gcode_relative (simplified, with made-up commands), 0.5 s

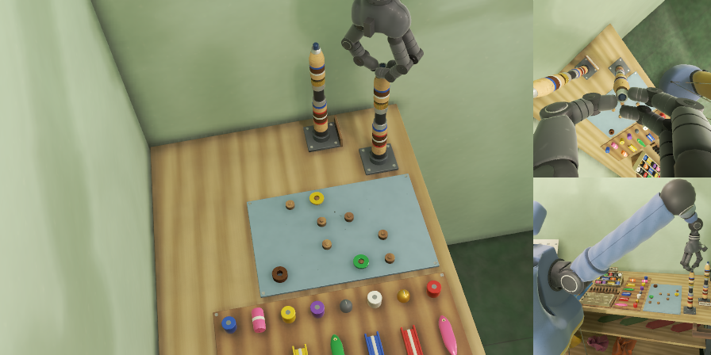R 519 -727 288, -3 3 -100, -79 61 4, 8, tips 0 -18 159, 15 17 161, -15 7 159. Base. Camera 696 201 1220, 5 -60 -80, -99 6 -11

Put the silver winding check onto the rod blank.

G91 G1 X-0.3 Y0.9 Z-8.8 A-0.8 B-0.9 C0.0 S0.0
